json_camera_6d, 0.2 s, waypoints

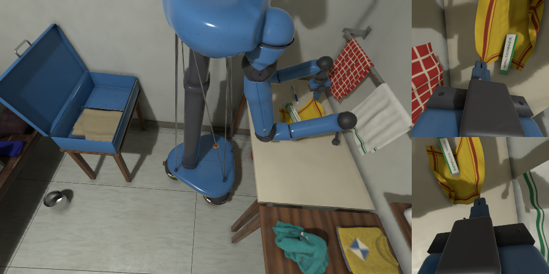R 624 -58 1055, 22 4 97, 97 -11 -22, 2. L 632 -228 1172, 24 58 78, -97 11 22, 2. Base. Camera 1215, 10 -58 -81
{"right": {"position": [0.624, -0.058, 1.055], "rotation": [-0.104, -0.993, 0.061, 0.969, -0.115, -0.219], "gripper": 0.002}, "left": {"position": [0.632, -0.228, 1.172], "rotation": [-0.040, 0.811, -0.584, -0.970, 0.108, 0.216], "gripper": 0.002}, "base": [0.000, 0.000, 0.000]}

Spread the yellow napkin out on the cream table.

{"right": {"position": [0.622, -0.059, 1.050], "rotation": [-0.103, -0.993, 0.059, 0.969, -0.113, -0.218], "gripper": 0.000}, "left": {"position": [0.630, -0.229, 1.169], "rotation": [-0.037, 0.811, -0.583, -0.970, 0.111, 0.215], "gripper": 0.000}, "base": [0.000, 0.000, 0.000]}
